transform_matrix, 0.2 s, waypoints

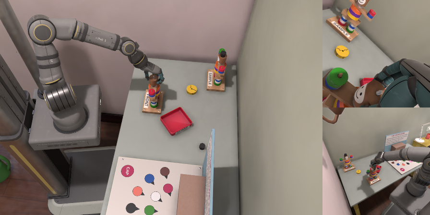R 429 132 937, -2 1 -100, 94 -33 -2, 33, tips 13 15 104, 18 61 105, 3 60 105. Base. Camera 399 -717 1961, 4 56 -83, 100 -8 -1
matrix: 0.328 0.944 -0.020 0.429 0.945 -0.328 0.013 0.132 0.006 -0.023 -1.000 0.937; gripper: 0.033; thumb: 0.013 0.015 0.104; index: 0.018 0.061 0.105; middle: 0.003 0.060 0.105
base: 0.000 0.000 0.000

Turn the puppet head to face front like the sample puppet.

matrix: 0.130 0.991 -0.021 0.429 0.992 -0.129 0.013 0.132 0.010 -0.023 -1.000 0.938; gripper: 0.018; thumb: 0.013 0.023 0.103; index: 0.017 0.054 0.104; middle: 0.003 0.057 0.104
